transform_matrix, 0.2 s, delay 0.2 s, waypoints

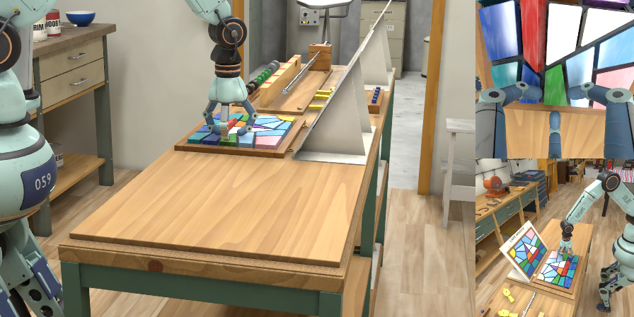R 419 263 43, 0 2 -100, 91 -41 -1, 42, tips 0 -30 133, 26 15 133, -23 14 132. Base. Camera 855 -1368 519, -23 93 -30, 97 25 0
matrix: 0.411 0.912 0.003 0.419 0.912 -0.411 0.019 0.263 0.018 -0.005 -1.000 0.043; gripper: 0.042; thumb: 0.000 -0.030 0.133; index: 0.026 0.015 0.133; middle: -0.023 0.014 0.132
base: 0.000 0.000 0.000

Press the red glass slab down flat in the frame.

matrix: 0.411 0.912 0.002 0.419 0.912 -0.411 0.018 0.263 0.017 -0.006 -1.000 0.058; gripper: 0.044; middle: -0.026 0.015 0.132
base: -0.001 0.000 0.000
